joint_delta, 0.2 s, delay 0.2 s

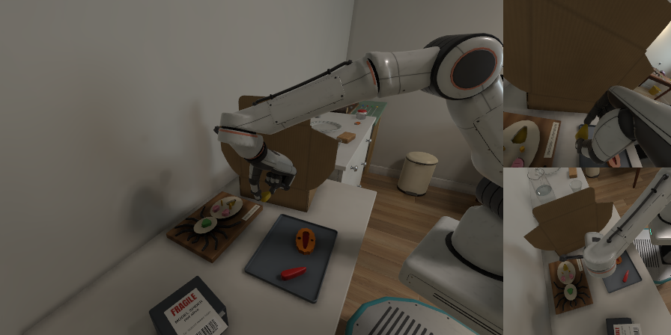R joints -46 34 78 -66 110 110, 558 320 135, 16 1 -99, -1 -100 -1, 19, tips 21 37 176, 21 94 178, 9 62 91, -14 59 81, -31 59 73. Torso joints 429. Camera 86 725 549, 71 -53 -46, -61 -79 -3

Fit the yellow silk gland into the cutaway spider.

R523607339467451374486t501510497i501489498m500502498r500502499l500501499
